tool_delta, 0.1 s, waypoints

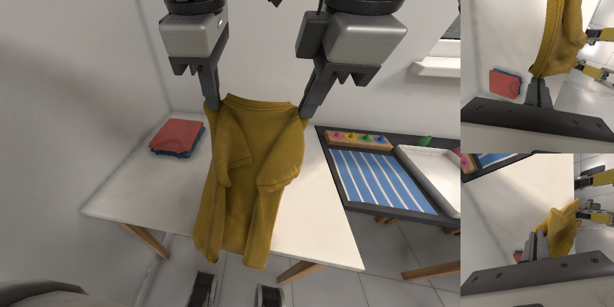R 124 121 228, 1 98 20, -18 20 -96, 4. L -30 122 258, 5 98 19, -17 20 -96, 3. Base. Camera 438, 0 70 71, 100 0 0

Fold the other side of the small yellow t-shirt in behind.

R500500500500500500502 L500500499500500500497 B509500500
